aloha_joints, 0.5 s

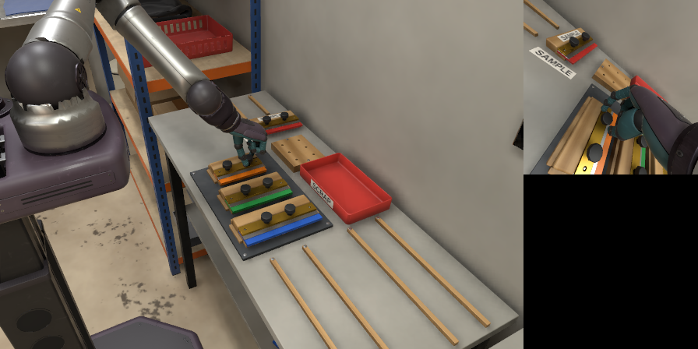R joints -66 78 -52 123 151 41 -92, 467 102 903, 0 0 -100, 100 0 0, 9, tips 0 29 124, 31 61 125, 7 45 69, -10 42 62, -21 41 56. Torso joints 837. Base. Camera 76 -731 1552, 36 71 -61, 89 -46 0
[-1.157, 1.358, -0.913, 2.142, 2.635, 0.711, -1.607, 0.09, 0.000, 0.029, 0.124, 0.031, 0.061, 0.125, 0.007, 0.045, 0.069, -0.010, 0.042, 0.062, -0.021, 0.041, 0.056, 0.837, 0.000, 0.000, 0.000]

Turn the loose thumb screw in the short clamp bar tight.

[-1.157, 1.358, -0.913, 2.143, 2.635, 0.711, -1.607, 0.00, 0.012, 0.041, 0.123, 0.024, 0.049, 0.121, 0.007, 0.045, 0.069, -0.010, 0.042, 0.062, -0.021, 0.041, 0.055, 0.837, 0.000, 0.000, 0.000]
